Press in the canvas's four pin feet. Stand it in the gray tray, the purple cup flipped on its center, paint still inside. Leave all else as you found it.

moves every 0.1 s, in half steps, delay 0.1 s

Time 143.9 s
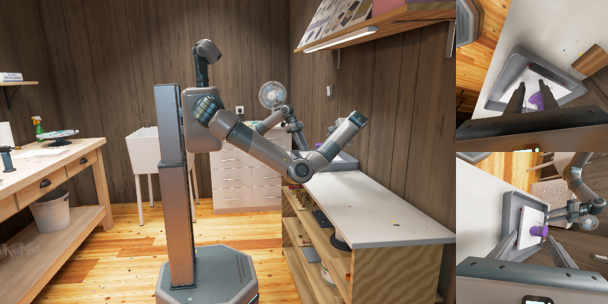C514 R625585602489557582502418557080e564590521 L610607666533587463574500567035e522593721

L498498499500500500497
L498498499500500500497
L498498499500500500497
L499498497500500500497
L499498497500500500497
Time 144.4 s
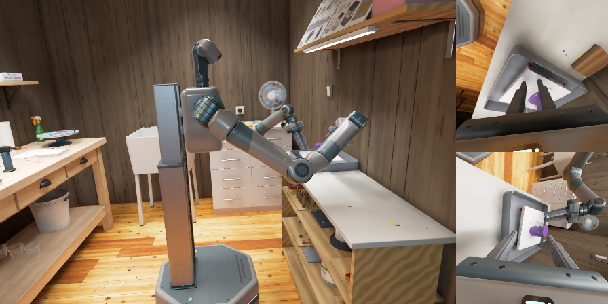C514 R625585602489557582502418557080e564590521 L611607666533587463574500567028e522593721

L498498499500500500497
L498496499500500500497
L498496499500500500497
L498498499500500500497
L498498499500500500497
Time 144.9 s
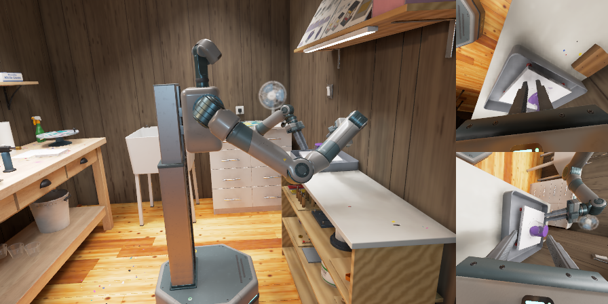C514 R625585602489557582502418557080e564590521 L611607666533587463574501567020e522593721

L498498499500500500497
L499498497501500498497
L499498497501500498497
L497498497500500500497
L496498499500500500497
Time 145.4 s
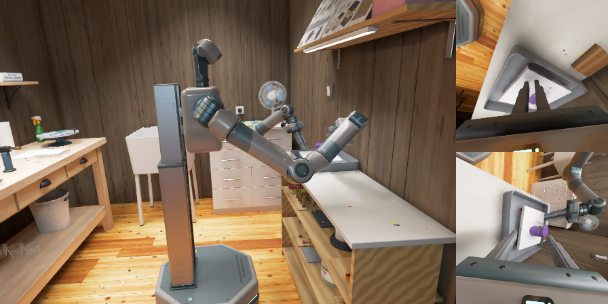C514 R625585602489557582502418557080e564590521 L611607666534586463574500567013e522593721

L498498499500500500497
L498498499500500500488
L498498499
L496500499
L494502498
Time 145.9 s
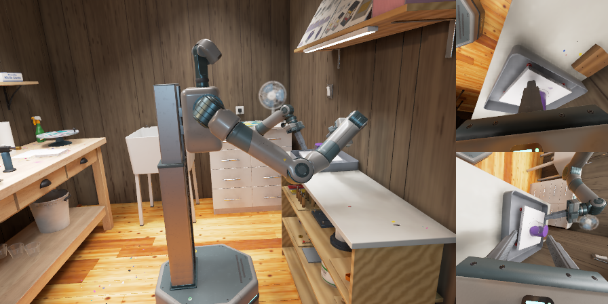C514 R625585602489557582502418557080e564590521 L611607666533587463574501567000e522593722

L492506499
hold
L494506500
L496506499
L499510497
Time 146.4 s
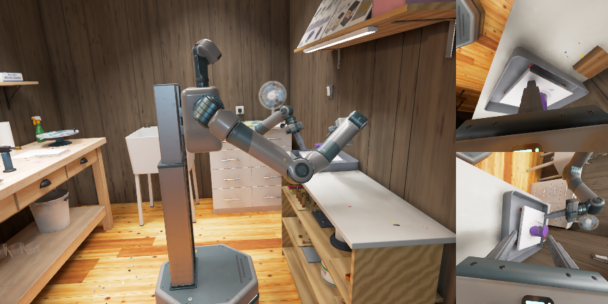C514 R625585602489557582502418557080e564590521 L610609666533587463574501567000e521594722

L499510497
L499512496e501510490
L499512496e501512490
R498498499 L499516496
L501522496
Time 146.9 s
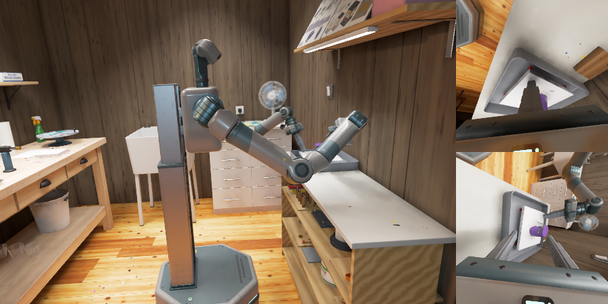C514 R624585602489557582502418557080e564590521 L610610666534586463574500567000e520595721

L502526494
L500528494
L500530494
L500530494501500503500
hold
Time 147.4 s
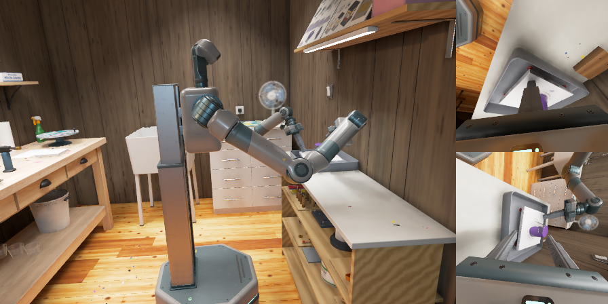C514 R624585602489557582502418557080e564590521 L610610666535586463574500567000e520595721

hold
hold
hold
L497526497
L497530497
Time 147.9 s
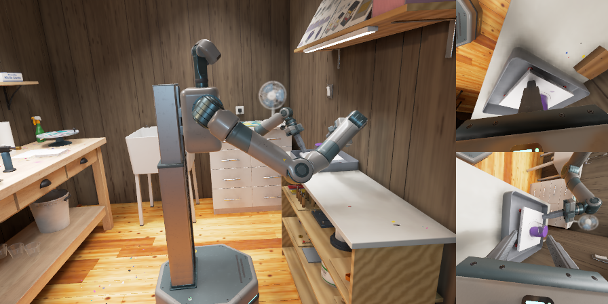C514 R624585602489557582502418557080e564590521 L610611666535586463574499567000e520596721

L497534497
L497536497
L497532497
L497524497
L497514497
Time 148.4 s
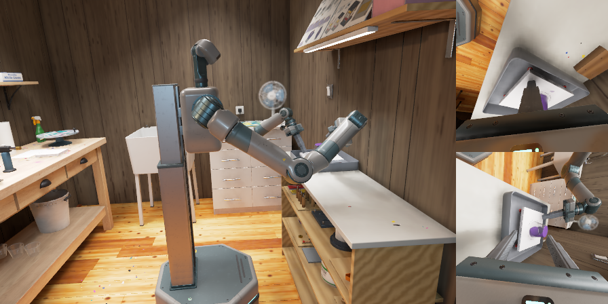C514 R624585602489557582502418557080e564590521 L610611666536586462574499567000e520596721

L497506497
L497500497
L497494497
L497488497
L497480497
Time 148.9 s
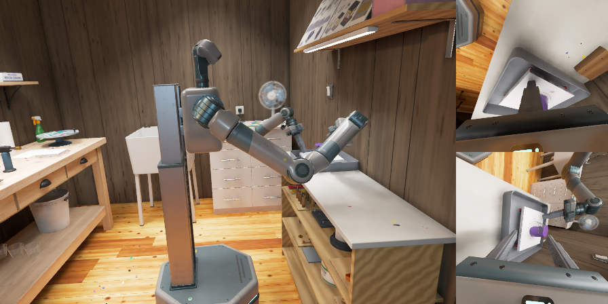C514 R625585602489557581502418557080e564590521 L610611666533587463574500567000e521596721

L499468497
L506460502
L527466507
L553480512
L583492511
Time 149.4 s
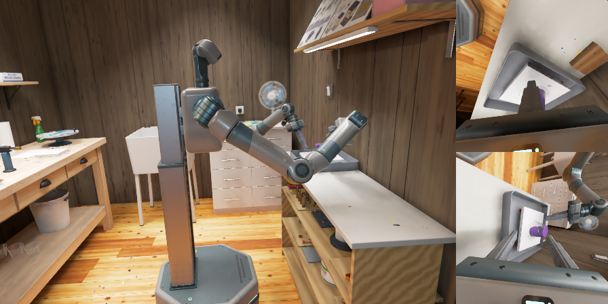C514 R624585602489557582502418557080e564590521 L613605666533587463574500567000e524592721

L602496512
L611496504
L613498496
L610496487
L606498481
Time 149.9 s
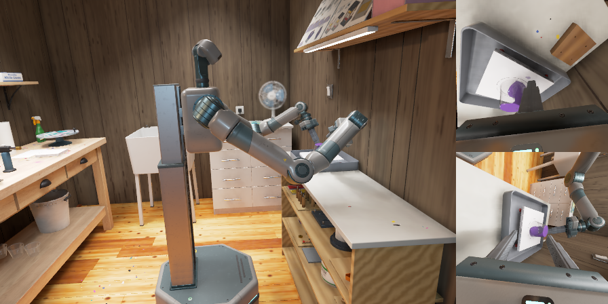C514 R625585602489557581502418557080e564590521 L635605667533587462574501567000e538585714

L582504484
L555514487
L526524492
L510528497
L501526498
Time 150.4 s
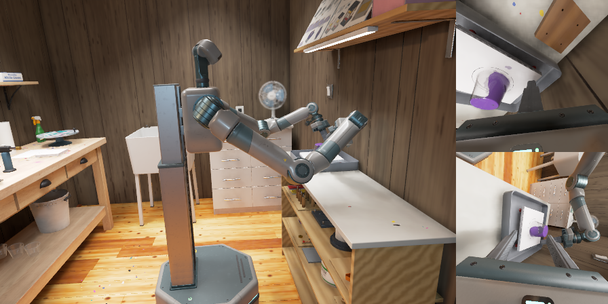C514 R625585602489557582502418557080e564590521 L649607664533587463574501567000e549579704

L498520499
L498516499
L498516499
L498520499
L498526499
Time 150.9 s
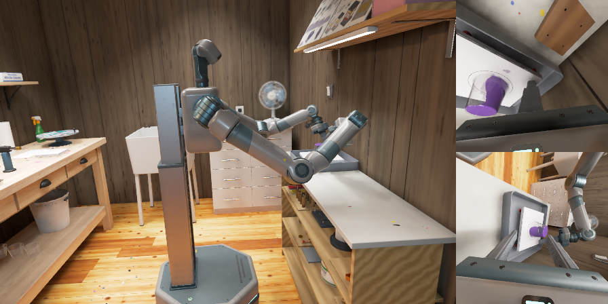C514 R624585602489557582502418557080e564590520 L649610664534586463574500567000e548581704

L498530499
L498530499
L498534499
L498536499
L498532499
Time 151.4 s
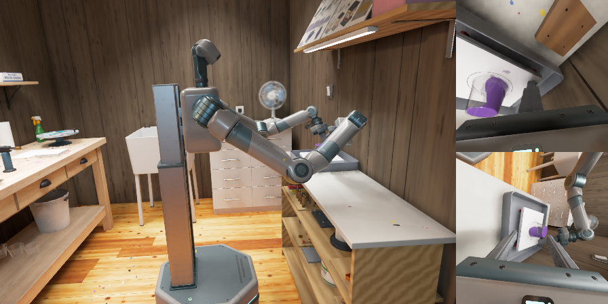C514 R624585602489557582502418557080e564590521 L649611664535586462574499567000e547582704

L498524499
L498512499
L498498499
L496490501
L492480504
